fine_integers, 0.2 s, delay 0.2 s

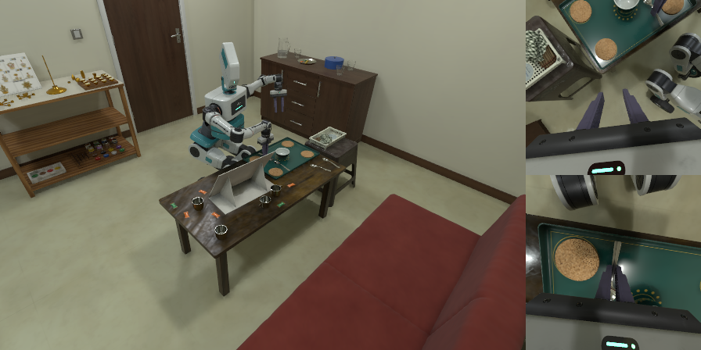R 404 -56 18, 0 0 -100, 32 95 0, 9. L 335 329 218, 18 -19 -97, -71 -71 0, 45. Base. Camera 1249 -1794 1245, -36 72 -59, 89 46 2
40384,-5617,1819,-5171,-30978,62,928,33495,32927,21839,27868,-11554,3708,4471,0,0,0

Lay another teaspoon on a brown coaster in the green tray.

40363,-5802,2494,-5195,-30979,57,2628,33486,32930,21829,27868,-11551,3704,4471,0,1,2
